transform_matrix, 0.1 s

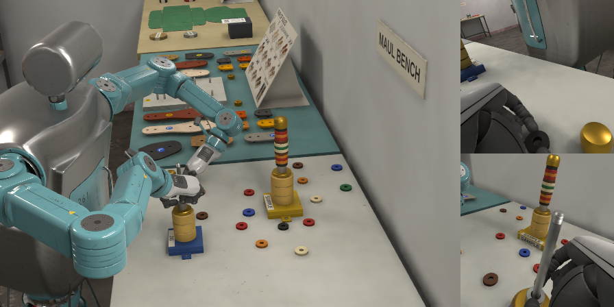R 376 41 111, -23 44 -87, 87 49 2, 9, tips 17 30 107, 19 62 109, 6 45 63. L 282 336 -2, -50 4 -87, 9 100 -1, 13, tips 18 -26 106, 17 -65 108, 6 -44 65. Base. Camera 844 -1277 902, -23 87 -43, 97 23 -5
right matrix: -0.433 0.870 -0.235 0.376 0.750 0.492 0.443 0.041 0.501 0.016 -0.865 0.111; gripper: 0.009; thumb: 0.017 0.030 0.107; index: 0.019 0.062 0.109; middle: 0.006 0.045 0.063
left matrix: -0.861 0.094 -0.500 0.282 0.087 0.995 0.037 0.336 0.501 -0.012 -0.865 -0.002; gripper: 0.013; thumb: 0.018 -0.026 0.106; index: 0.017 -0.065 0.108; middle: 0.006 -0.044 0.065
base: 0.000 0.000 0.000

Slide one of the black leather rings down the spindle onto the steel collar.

right matrix: -0.433 0.870 -0.234 0.376 0.750 0.492 0.443 0.041 0.501 0.016 -0.865 0.112; thumb: 0.017 0.029 0.107; index: 0.017 0.062 0.109
left matrix: -0.864 0.067 -0.500 0.287 0.067 0.998 0.018 0.327 0.500 -0.018 -0.866 0.020; gripper: 0.010; thumb: 0.017 -0.027 0.105; index: 0.019 -0.061 0.106
